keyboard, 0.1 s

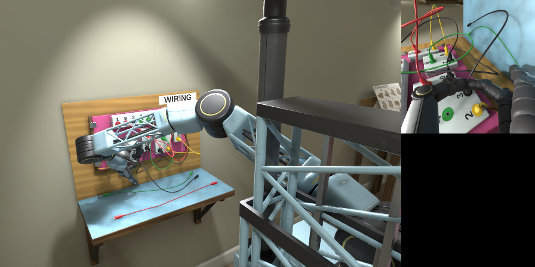R -275 439 1092, 40 44 80, -41 87 -27, 0, tips 0 -11 156, 30 98 176, 0 9 158, -30 94 177. Base. Camera 1342, 0 29 96, 100 1 0

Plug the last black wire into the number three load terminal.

> a3 f1 s2
